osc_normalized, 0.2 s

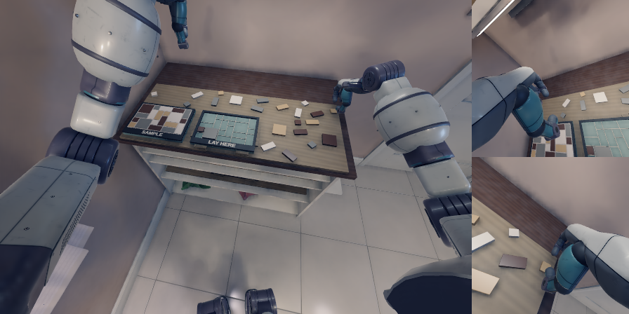R 773 -571 45, -1 0 -100, 97 -24 -1, 20, tips 24 30 133, 25 86 135, 9 54 93. L 838 48 336, 0 0 -100, -100 0 0, 33, tips 23 -22 138, 24 -95 140, 9 -54 93. Base. Camera 200 -11 615, 54 -9 -84, -16 -99 0

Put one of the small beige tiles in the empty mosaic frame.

[-0.011, 0.016, -0.050, 0.000, 0.000, 0.000, 0.66, 0.000, 0.000, 0.000, 0.000, 0.000, 0.000, 0.000, 0.000, 0.000, 0.000, 0.000, 0.000, 0.000, 0.000, 0.000, 0.45, 0.000, 0.000, 0.000, 0.000, 0.000, 0.000, 0.000, 0.000, 0.000, 0.000, 0.000, 0.000]
